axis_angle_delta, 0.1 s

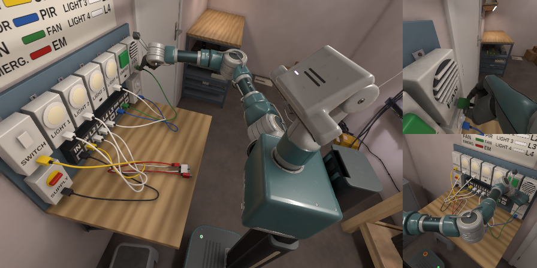R 655 -544 249, 62 -7 -78, -9 -100 1, 7, tips 13 32 124, 15 63 126, 7 45 63, -10 43 56, -22 42 51. Base. Camera 253 312 738, 3 -71 -71, -97 -19 15

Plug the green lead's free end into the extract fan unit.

position: 0.7 0.6 0.2; rotation: 0.09 -1.00 0.00 1.0; gripper: 0.0; thumb: 0.7 3.6 -1.7; index: 0.7 -3.6 -1.8; middle: 0.0 0.0 0.0; ring: 0.0 0.0 0.0; little: 0.0 0.0 0.0
base: 0.0 0.0 -0.1
